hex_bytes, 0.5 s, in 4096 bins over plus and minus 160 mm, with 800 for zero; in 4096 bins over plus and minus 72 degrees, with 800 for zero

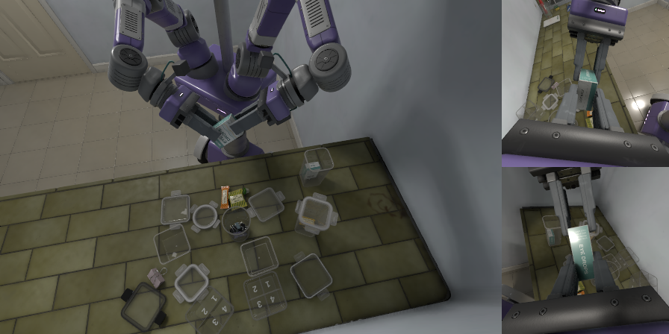R -92 450 338, 78 54 -32, -11 -39 -91, 27. L -36 428 341, -82 55 -14, 10 39 91, 27. Camera 802, -1 88 47, 100 2 0

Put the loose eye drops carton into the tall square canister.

8027FD802800800800940800800800800800800BD4
